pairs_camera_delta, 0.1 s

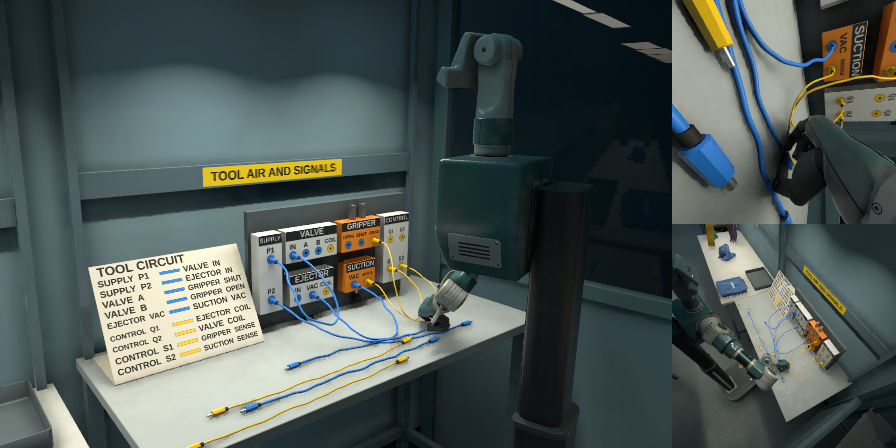R 319 318 1704, 41 66 63, -71 -20 68, 9, tips 16 30 106, 18 65 108, 6 44 74, -10 40 66, -22 39 59. Base. Camera 661, 1 -98 -21

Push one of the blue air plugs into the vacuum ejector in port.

position x=+0 y=+1 z=+1 grip=-6 thumb thumb_x=+1 thumb_y=+4 thumb_z=+1 index index_x=+1 index_y=-5 index_z=+0 middle middle_x=+0 middle_y=+0 middle_z=+0 ring ring_x=+0 ring_y=+0 ring_z=+0 little little_x=+0 little_y=+0 little_z=+0 | base forward=+0 left=+0 turn_left=+0.0
